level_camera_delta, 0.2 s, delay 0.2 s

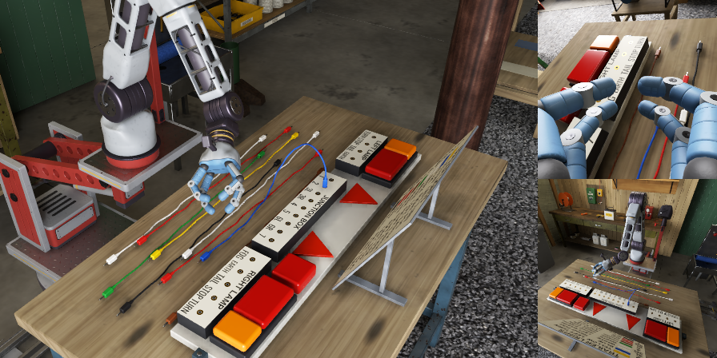R -110 804 986, -2 47 -88, -95 25 16, 19, tips 18 -18 131, 18 18 131, -18 20 146, -18 -20 147. Base. Camera 1807, 1 60 80, 100 -1 0

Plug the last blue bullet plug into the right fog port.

R473549480487544529499t500500500i500500500m500500500r500500500 B500500500
